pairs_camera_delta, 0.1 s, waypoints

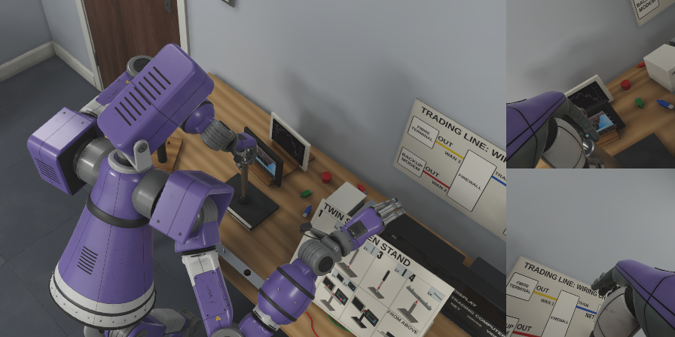R 320 123 1437, 59 -4 81, 61 -63 -48, 96, tips 15 -12 123, 21 106 124, 4 106 125, -12 107 122. L -25 -17 1748, -3 65 76, -67 55 -49, 21, tips 15 -29 125, 24 -65 125, 6 -65 125, -10 -40 66. Base. Camera 2320, 3 -64 -77

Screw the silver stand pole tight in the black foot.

R: position x=-1 y=+0 z=-1 rotation rx=-0.1 ry=+0.0 rz=-0.5 thumb thumb_x=+0 thumb_y=+0 thumb_z=+0 index index_x=+0 index_y=+0 index_z=+0 middle middle_x=+0 middle_y=+0 middle_z=+0 ring ring_x=+0 ring_y=+0 ring_z=+0 | L: position x=+0 y=+0 z=+1 rotation rx=+1.3 ry=-23.9 rz=-27.9 grip=-8 thumb thumb_x=+0 thumb_y=-7 thumb_z=-2 index index_x=+0 index_y=+3 index_z=+0 middle middle_x=+0 middle_y=+3 middle_z=+0 ring ring_x=+0 ring_y=-1 ring_z=+0 | base forward=+0 left=+0 turn_left=+0.0
